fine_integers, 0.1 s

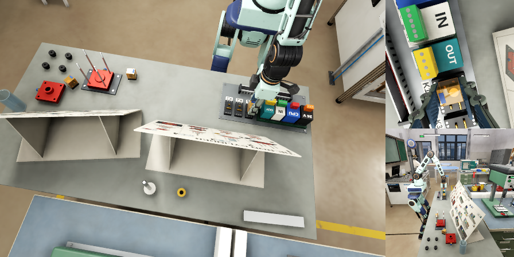R 408 3 53, 1 1 -100, 100 1 1, 33. Base. Camera 848 -194 778, -39 -1 -92, -16 98 5
40776,337,5315,22072,22288,186,3252,0,0,0

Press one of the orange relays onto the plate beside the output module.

40777,335,4060,22075,22288,185,0,-7,-21,-1
